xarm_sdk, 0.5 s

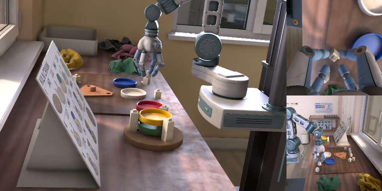R 366 -215 68, 0 0 -100, 82 -57 0, 41, tips 0 -30 157, 31 0 157, 0 30 158, -31 0 158. Camera 650 1476 509, -15 -94 -31, -99 13 9
arm.set_servo_cartesian([365.9, -215.1, 67.5, -179.9, 0.0, 55.0])
arm.set_gripper_position(216)
arm.move_thumb(0.0, -30.0, 157.4)
arm.move_index(30.6, 0.0, 157.4)
arm.move_middle(0.0, 29.8, 157.7)
arm.move_ring(-30.6, 0.0, 157.6)

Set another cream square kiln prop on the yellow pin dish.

arm.set_servo_cartesian([365.4, -214.0, 39.5, -180.0, -0.1, 54.8])
arm.set_gripper_position(113)
arm.move_thumb(0.0, -20.4, 157.4)
arm.move_index(21.4, 0.0, 157.4)
arm.move_middle(0.0, 18.8, 157.7)
arm.move_ring(-21.4, 0.0, 157.6)
